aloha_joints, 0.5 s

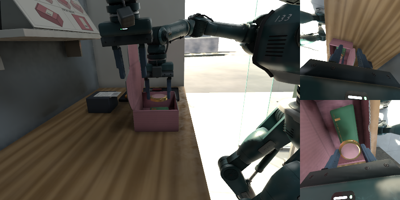R joints 102 -5 -107 60 -70 81 -31, 509 68 111, 0 0 -100, -100 -5 0, 64. L joints 111 41 -101 67 -65 94 -60, 554 261 232, -2 -21 -98, 100 5 -3, 44. Torso joints 348. Base. Camera 453 685 303, 14 -94 -32, -99 -13 -5
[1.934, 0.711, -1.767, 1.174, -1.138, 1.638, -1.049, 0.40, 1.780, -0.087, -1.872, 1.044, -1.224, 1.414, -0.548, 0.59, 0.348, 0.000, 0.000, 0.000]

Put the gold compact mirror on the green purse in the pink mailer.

[1.934, 0.711, -1.767, 1.174, -1.138, 1.639, -1.049, 0.40, 1.684, -0.106, -1.919, 1.015, -1.276, 1.336, -0.554, 0.54, 0.348, 0.000, 0.000, 0.000]
